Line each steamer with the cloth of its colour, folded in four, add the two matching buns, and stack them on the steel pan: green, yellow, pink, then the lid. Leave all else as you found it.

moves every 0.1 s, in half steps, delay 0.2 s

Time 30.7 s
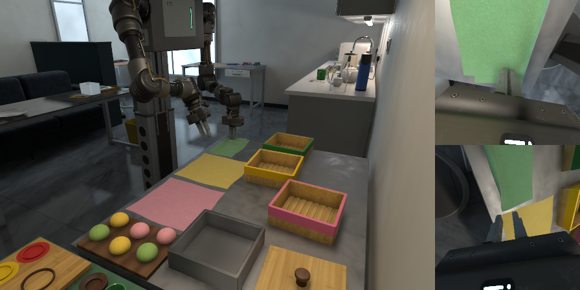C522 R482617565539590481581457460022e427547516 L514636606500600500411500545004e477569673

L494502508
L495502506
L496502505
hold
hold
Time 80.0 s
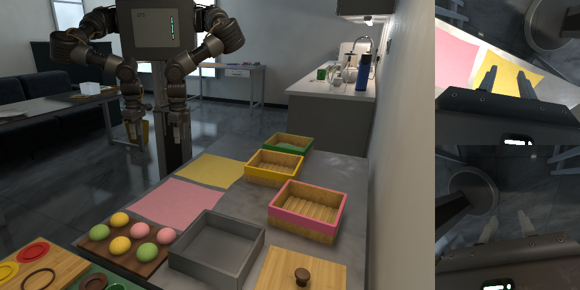C522 R402605535500600500471500404044e345512529 L450605520500600500529500596044e498503517

B500500447
B500500454
R502500499 L502500499 B500500459
B500500466
B500500473
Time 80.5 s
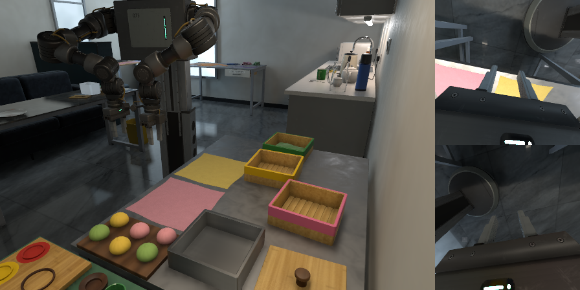C522 R383605542500600500452500412044e327512546 L427605517500600500548500588044e475503505

L503500501 B500500481
B500500488
R502498499 L503500501
B505500499
R502500499 B513500501
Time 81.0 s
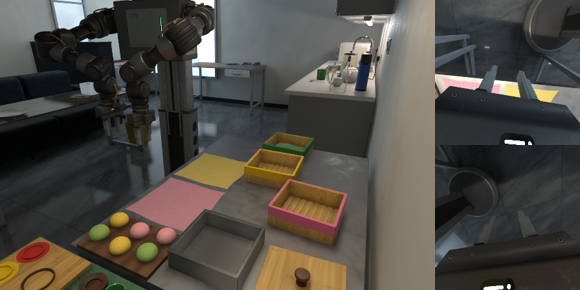C522 R376605545500600500446500416044e321512553 L418605517500600500555500584044e467503501

R501502497 B522500501
B531500501
B540500500
B547500500
B553500500
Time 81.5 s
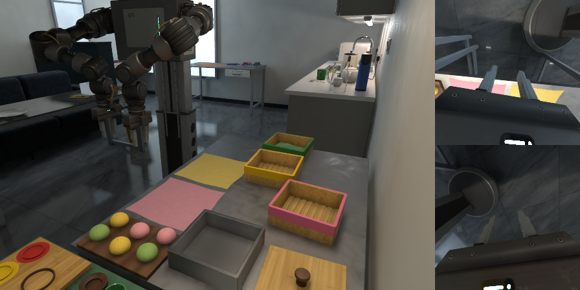C522 R373605535500600500446500416044e317512540 L415605507500600499555501584044e463503489

B559500501
B564500500
B566500500
B569500500
B569500500
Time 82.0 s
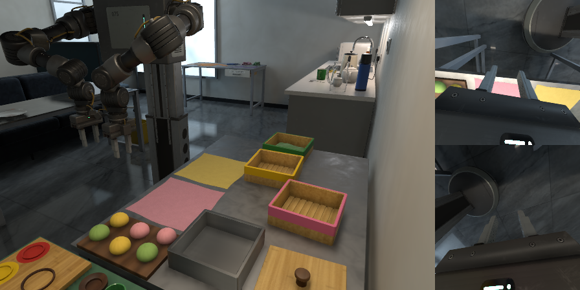C522 R363605506500600500446500416044e307512510 L405605478500600499555501584044e452503459

B566500500
B564500500
B561500500
B557500500
B550500501
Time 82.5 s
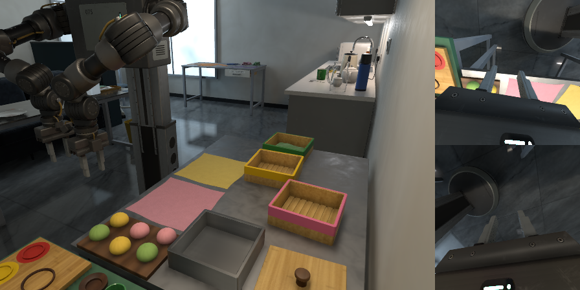C522 R350605469500600500446500416044e295512476 L392605441500600500555500584044e441503425

B543500501
L502498503 B535500500
B526500500
B517500500
B508500500
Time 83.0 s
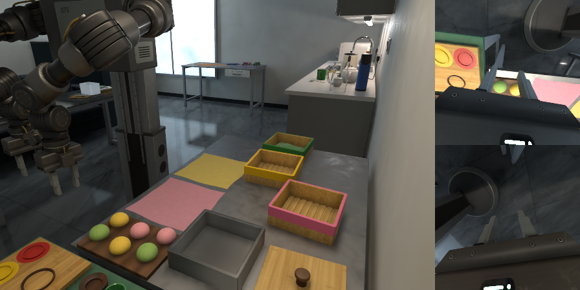C522 R343606449500600500446500416044e288512455 L385606421500600500554500584044e434503405

B502500502
B499500507
B499500515
B500500522
B500500528
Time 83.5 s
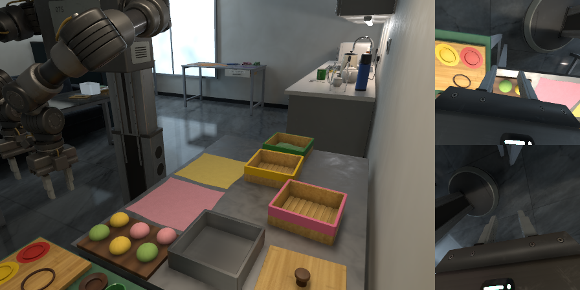C522 R343605446500600500447500415044e289512451 L386605419500600500553501585044e436503404

B500500534
L503500501500498500500 B500500540
R503498501 B500500546
B500500551
B500500557
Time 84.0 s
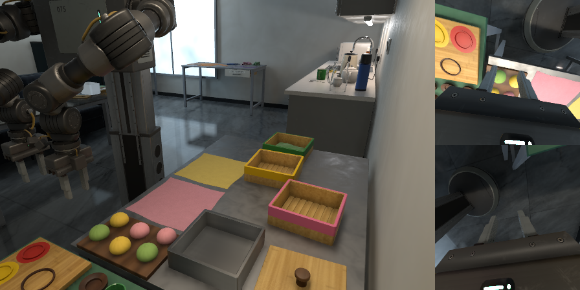C522 R356605440500600500459500409044e301512439 L403605419500600500540500592044e453503411

B500500562
R500500500500498500500 B500500566
B500500571
L502498502 B500500574
R502500502 B500500578
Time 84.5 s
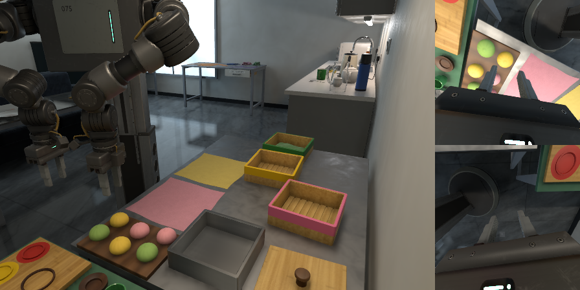C522 R377605435500600500480500402044e326512420 L426605424500600500520500598044e480503429

B500500580
B500500582
B500500583
B500500586
B500500587
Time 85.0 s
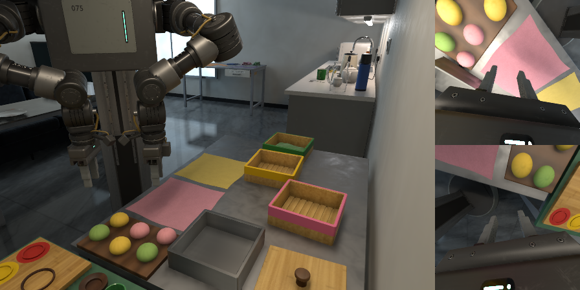C522 R406605435500600500510500400044e363512407 L457605440500600500491500600044e507503461

B500500586
B500500584
B500500585
B500500585
B500500582
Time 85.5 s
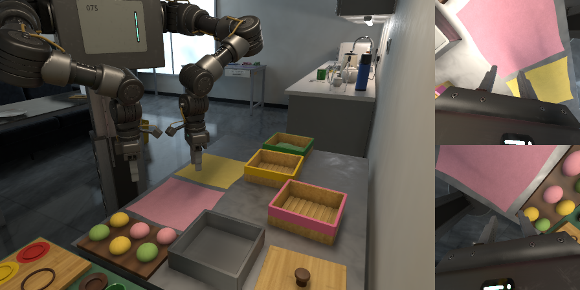C522 R436605446500600500541500409044e404512405 L483605466500600500460500591044e524503502

B500500579
B500500576
B500500573
B500500569
B500500564
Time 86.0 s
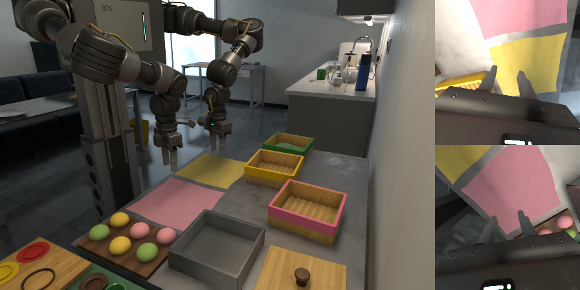C522 R460605463500600500566500425044e441512414 L498605496500600500434500575044e527503542

L499500499 B500500560
B500500554
B500500550
R499500498 B500500544
B500500538
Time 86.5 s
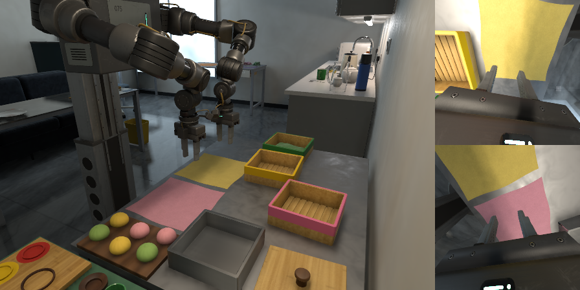C522 R474605481500600500581500442044e465512428 L504605522500600500419500559044e522503571

R499500498 B500500532
L499500498 B500500526
B500500519
R499498498 B500500512
R498498496500502500500
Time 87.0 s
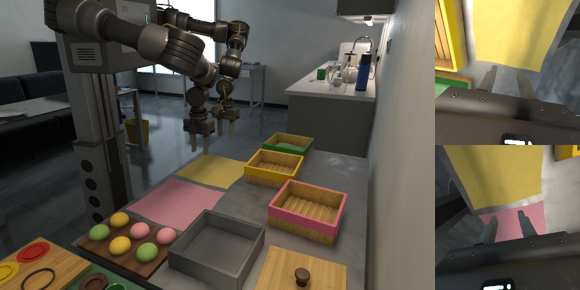C522 R480605492500600500588500452044e476512437 L504605536500600500412500548044e517503586

R499500498
hold
L499500498
hold
hold
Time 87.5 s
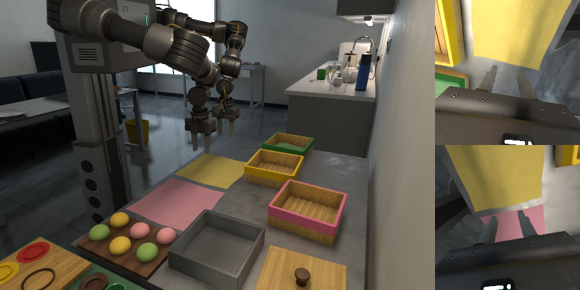C522 R480605493500600500588500453044e477512438 L504605537500600500412500547044e516503587

R500506500 L500506500
R500516500 L500516500
R501530502 L499530503
R502540504 L502540504
R500548504 L502548504
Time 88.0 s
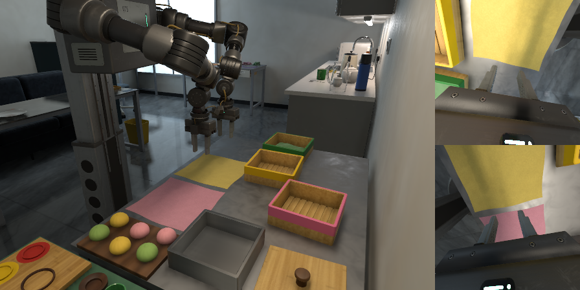C522 R480608493500600500588500453044e477514438 L504608537500600500412500547044e516505587

R500550504 L502550504
R500552504 L500550504
R501550502 L499550503
R501550502 L499550503
R501550502 L500550504e488530490
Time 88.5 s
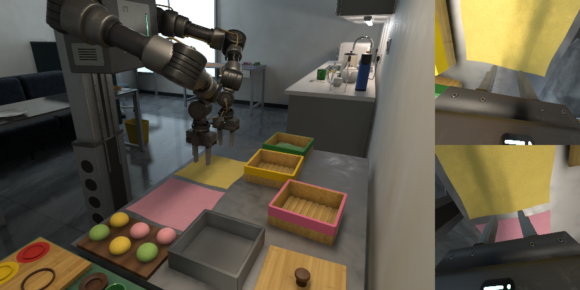C522 R481621494500600500588500453044e474523441 L505621538500600500412500547044e513515586

R502548504 L502548504500500500500
R502544504 L502544504
R499534503 L499534503
R500520500 L498522501
R501510502
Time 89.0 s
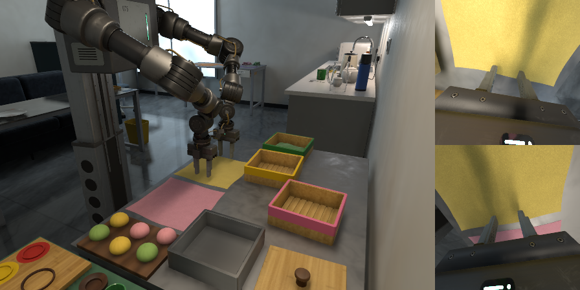C522 R481634494500600500588500453044e471531444 L505634539500600500412500547044e510523584

Re505496504 L500502500
hold
hold
hold
R499502498 L500502500
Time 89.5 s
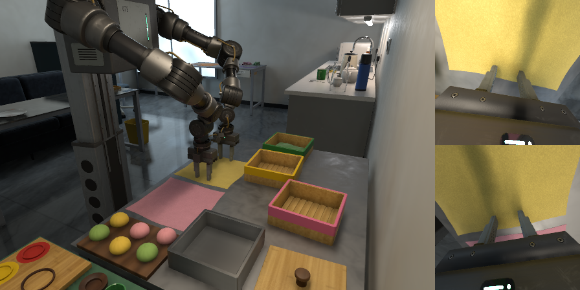C522 R481635495500600500588500453044e471531445 L505635539500600500412500547044e509524584

R499504498 L500504500
R500506500 L498506501
L500504500
R500506500 L500506500
hold
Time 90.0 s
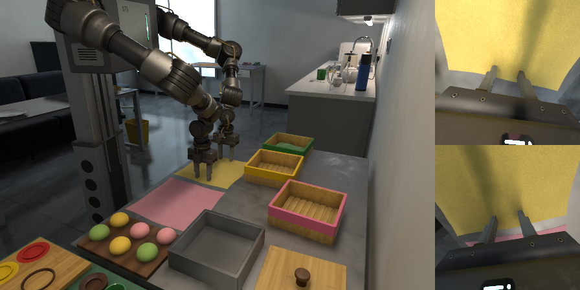C522 R481636495500600500588500453044e471531445 L505636539500600500412500547044e509524584

hold
R500504500
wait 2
R500504500500500500490 L500504500500500500490
R500506500500500500490 L500504500500500500490
R500504500500500500490 L500504500500500500490
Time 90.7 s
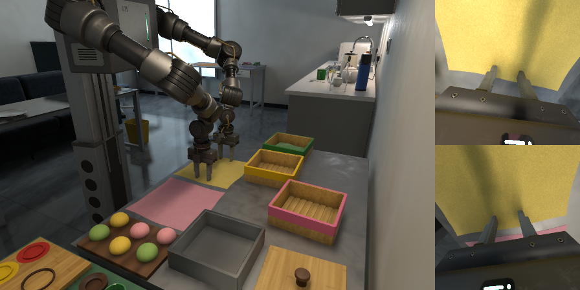C522 R481636494500600500588500453044e471531445 L505636539500600500412500547040e509524584

R500504500500500500490 L500504500500500500490
R500506500500500500490 L500506500500500500490
R500506500500500500490 L500504500500500500490
R500504500500500500490 L498504501500500500490
R499504498500500500492 L501506502498500501493
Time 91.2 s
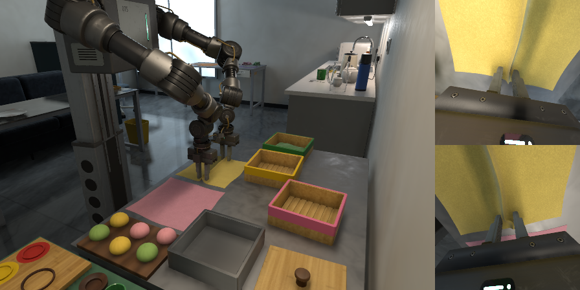C522 R481636495500600500588500453015e471531445 L505636539501600500412500547014e509524584

R501506497500500500493 L501506502498500501495
R502506499500500500495
L500504500
R501504497 L500504500501500502495
hold
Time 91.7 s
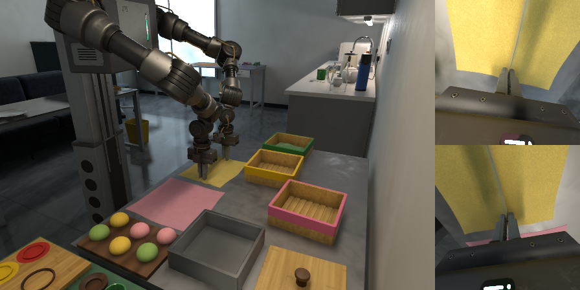C522 R481636495500600500588500453002e471531445 L505636539500600500412501547002e509524584

L500506500
R499506498
hold
L501504502
hold
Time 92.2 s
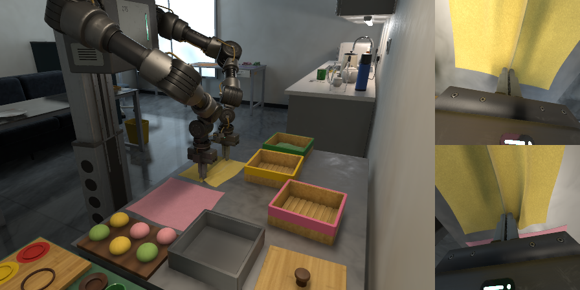C522 R481636495500600500588500453002e471531445 L505636539500600500412500547002e509524584

L500506500
R501504497
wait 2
R501496497 L501496502
R501486497 L501486502
R504468498 L504468500
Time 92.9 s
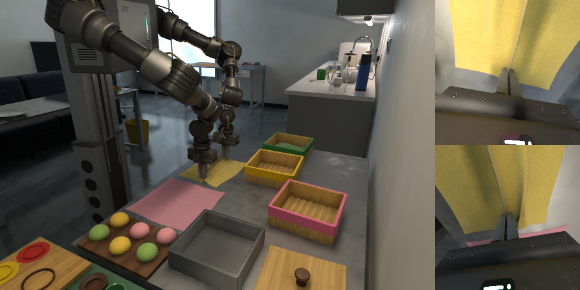C522 R481636495500600500588500453002e471531445 L505636539500600500412500547002e509524584

R503454496 L504454498502500499500
R504446495 L505448497
R506450495 L507450496
R512454494 L512454496500500500500
R514458493 L516458496
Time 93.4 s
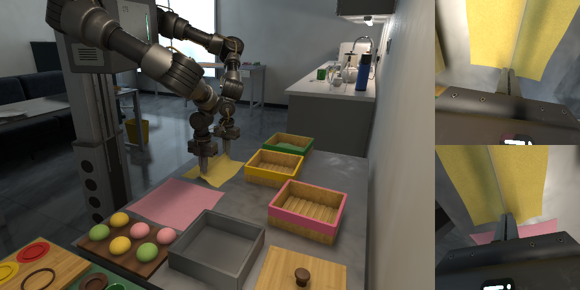C522 R482626494500600500588500453002e473525441 L506626538500600500412500547002e512517586

R520462490e512466494 L520462492
R525464487 L524464490
R532464483500498500500 L533464485e508468485
R538466482 L539466484e507468483
R542470481 L544470481e505472484
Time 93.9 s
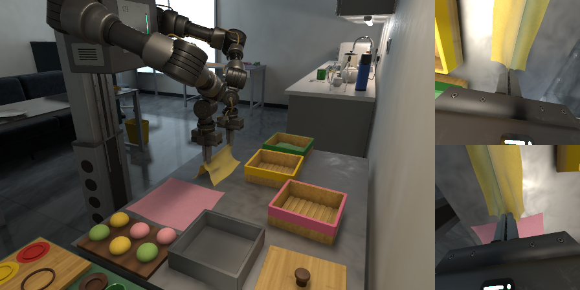C522 R488614491500600500588500453002e476516439 L512614536500600500412500547002e515509585

R547472478 L549472481e503476480
R552476478 L552474479
R550480479 L550478479
R538486482 L538486482
R527490486 L526492489
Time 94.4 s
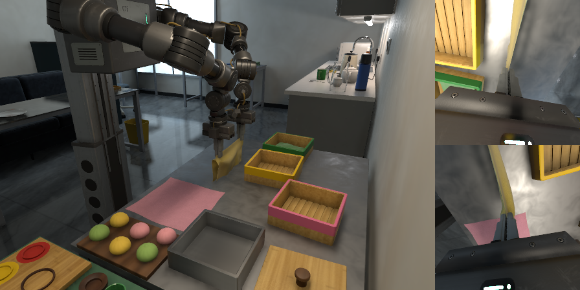C522 R500607486500600500589500453002e478509437 L523607531500600500412500547002e515503580

R512496494 L513496495
hold
L501500502
hold
hold
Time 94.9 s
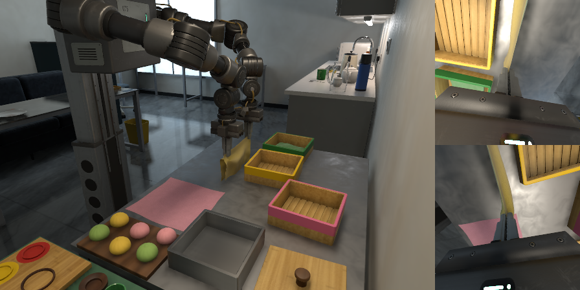C522 R505606484500600500588500453002e478508437 L528606529500600500412500547002e515502578

hold
hold
hold
hold
hold
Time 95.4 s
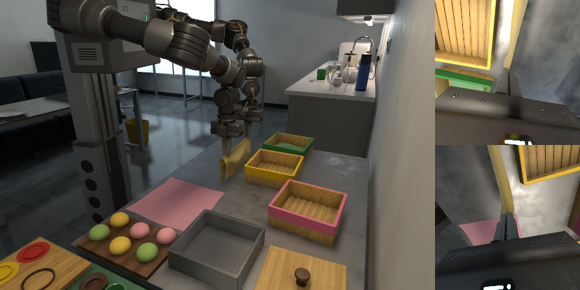C522 R505606484500600500589500453002e478508437 L528606529500600500412500547002e515502578

hold
hold
R495502503 L495502503499500498500
R489506506496500497500 L489506506498500496500
R479510511495500494500 L480510510496500493500
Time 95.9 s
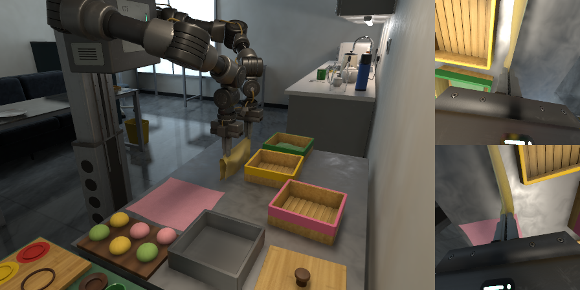C522 R504606485500600500588500453002e478508437 L528606529501600499412501547002e515502579

R473514517495500491500 L473514514495500491500
R469516518494500489500 L468516517494500489500
R469518518494502489500 L468516517494500489500
R468520517494502489500 L468518517494500489500
R468520517493500490500 L468522517494502489500
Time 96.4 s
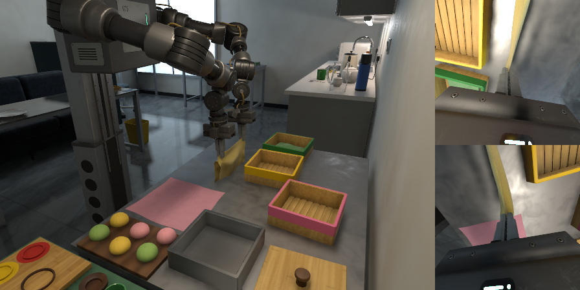C522 R498610488508600496588491453002e478512440 L521610533509600496412510546002e515505586

R468520517492498489500e503516528 L470522516494500489500e498516522
R469522518494500488500 L469522518494500489500
R468522517494500489500 L469522518494500488500
R470522516494500489500 L470522516494500488500
R470524516494500488500 L470524516494500489500
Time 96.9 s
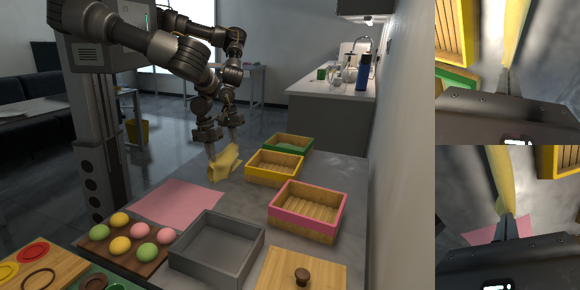C522 R489615493518598490586479454002e477518446 L513615537519598490414521546002e514511592

R472524515494500488500 L470526516494500489500
R472526515493500490500 L473526517494500489500
R473526517493500490500 L473526517494500488500
R472526515494500488500 L472526515494500488500
R472526515494500488500 L472526515494500488500e477548539
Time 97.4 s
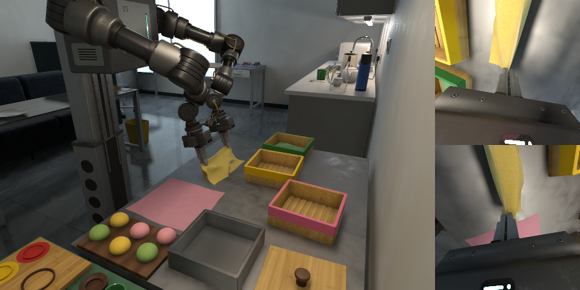C522 R482622497528595485584468456002e476526456 L505622541529595485416532544002e511519598

R472526515494500488500 L472526515494500488500e473548543
R472526515492500489500 L472526515492500489500e473542543
R472526515494500489500 L472524515492500489500e472540542
R473524514494500489500 L473522514494500489500e472538537
R480516508495500491500 L482516509495500491500e478526527
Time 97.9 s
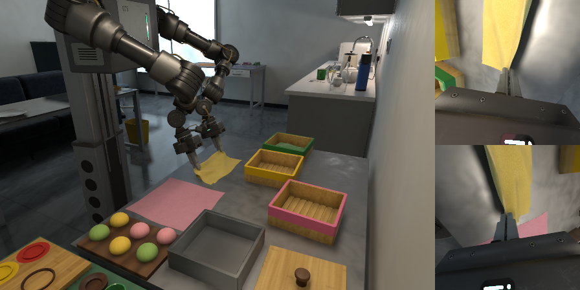C522 R474629501538590480580457458002e471536468 L498629545539590480420544542002e505531608

R488510506497500495500 L489510506497500495500e488514515
L495506503e495506507
Le499502503
hold
hold
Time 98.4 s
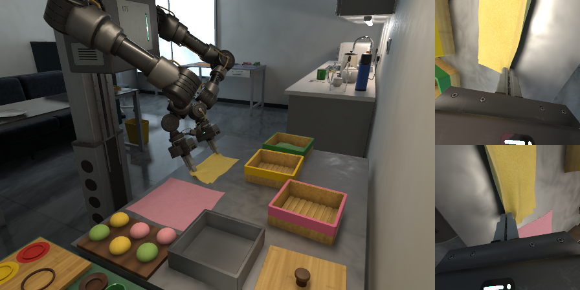C522 R471632502542588478578452459002e468540473 L495632547542588478422548541002e501535611

hold
R498500501500500500520 L500498500499500498520
hold
hold
hold
hold
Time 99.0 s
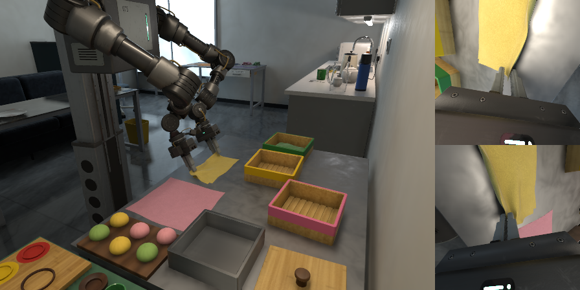C522 R471632502542588478578452459022e468540473 L495632547543588478423548541022e501535611

hold
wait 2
R496492500501500502500e510484511 L495492503502500504500
R490482503502500504500e517472516 L489484506503500505500
R486468507504500507500e523462513 L482472509505500509500
R480462510506500512500e525458505 L479462511505500513500
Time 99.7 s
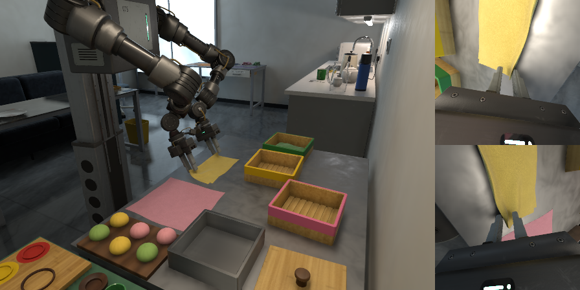C522 R470630503541589478578454459022e470537475 L494630547541589478422546541022e501535613

R486466507505490513500e523462492 L485466506502492512500
R497478504500480513500e518470482 L492478497497482511500
R509488504499472512500e514476475 L494488489490474507500
R516492505498468510500e514476475 L497490486488470506500
R524492508497464508500 L495492482486468507500
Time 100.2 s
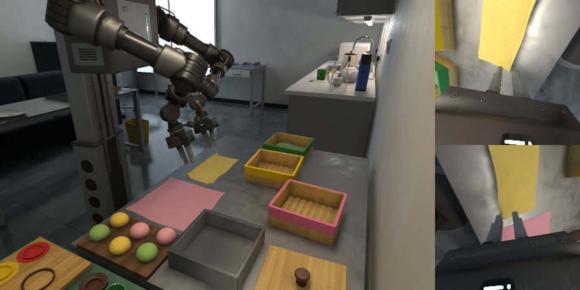C522 R469623505533593486589464471022e475528472 L490623547535592481412539528022e500535615

R528492510497464508500 L495490478485468506500
R531494508497466511500e507482467 L492492477487468505500
R534494509497466511500e504490460 L494494476487468505500
R537496510498466510500 L494496476485468506500
R537496510498464510500 L496496475485468506500
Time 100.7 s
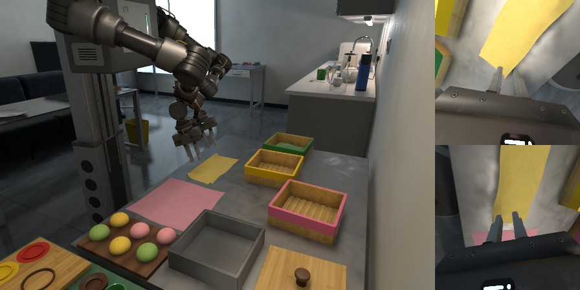C522 R476621507528596492596471499022e478523465 L489621542535591479407536500022e497540613

R535496511498464510500 L494496476485468506500
R532498510497464508500 L494498476487468505500
R530500509497466508500e503492489 L495498478487468505500
R527500508498466510500e500500487 L495498478485468506500e485522488
R526502507498466510500e500498491 L494500480485470506500
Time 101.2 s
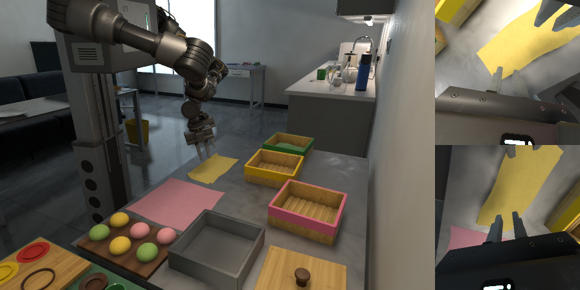C522 R485621510522598498593480531022e479518461 L488620536537590478410529467022e492548611

R526502507498464510500 L496502479485470506500
R526504507496466509500 L495504482487468505500
R526504507496466509500 L495502482487468505500
R527504508498466510500e503496510 L494502480485470506500
R526504507498466510500e500504509 L494504480485468506500e485516492
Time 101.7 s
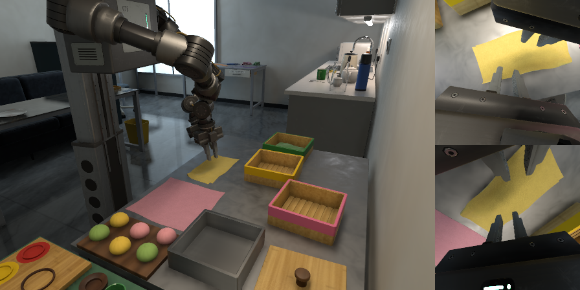C522 R492622512513599500580489559022e480516462 L487621531539589477423519439022e486554609

R525506505497466508500e498506514 L496506479485468506500e486512490
R526506507497464508500e497506520 L493506479485468506500e487512489
R524508508497466508500e496512522 L494506480487470505500e492510489
R523508506497470508500e495514525 L495506482487474505500
R518508504499476507500e495512521 L496506488491480505500
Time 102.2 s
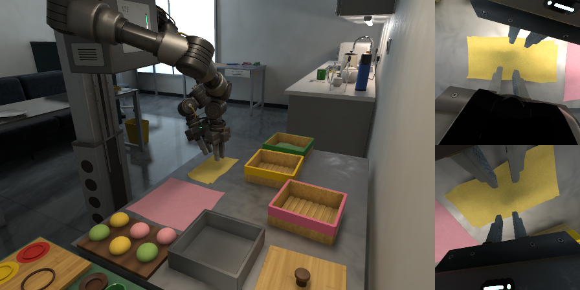C522 R499624514503600501556498583022e480518466 L485623525542588477445504416022e482558606

R511506503500484504500e496510513 L498504492495486503500
R504502500e498508505
hold
hold
hold
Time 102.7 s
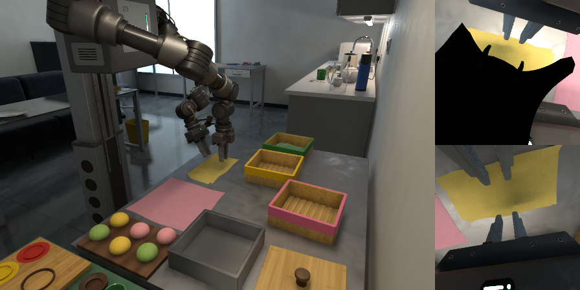C522 R502624514500600501547499588022e479520469 L485623523542588478453500412022e481559605

R500504500500500500524 L500504500498500501524
R498510501 L500508500
R498516501 L499516498
R498522501497500499500 L497522499
R498526501e488528511 L497526499
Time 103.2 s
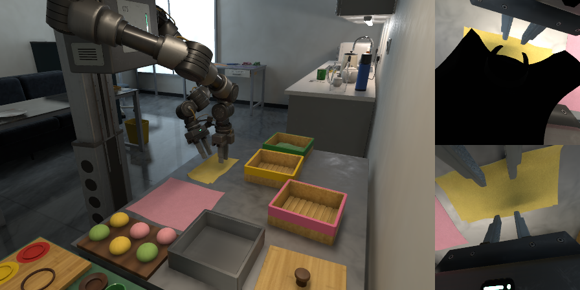C522 R501627514500600500547500588046e478521470 L485626523542588477453500412046e484557604

R498528501e486532507 L498528501
R498528501 L498528501
R499526503 L501524502
R498520501 L498518501e512488485
R500512500 L500512500499498498500e509492486
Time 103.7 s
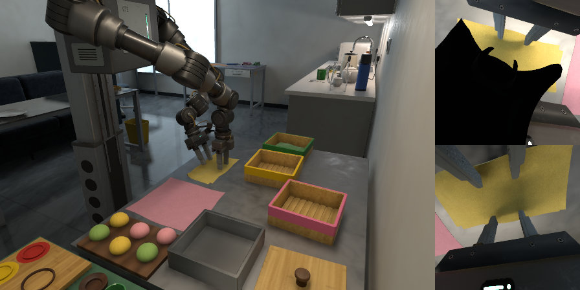C522 R501634515500600499547500588046e475528473 L485632523542588477453500412046e488554601

L500506500e503496494
L500502500500500500500
hold
R498500501
hold
hold
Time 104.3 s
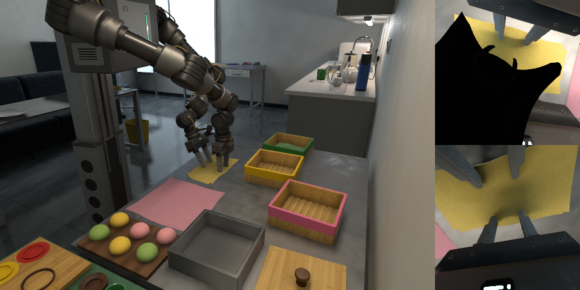C522 R501635515500600499547500588046e474528474 L485634523543587477453500412046e489552599

L498500501
R500504500 L498502501
R500506500 L500504500
L500506500
R500504500 L500506500
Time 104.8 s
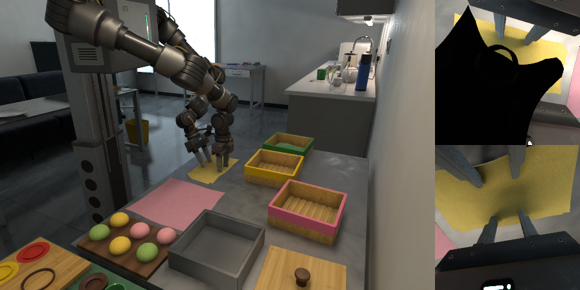C522 R501636515500600499547500588046e474529475 L484635523543588477453500412046e489552599

R500506500 L500506500
hold
hold
hold
hold
R500504500501500502490 L500506500501500502490
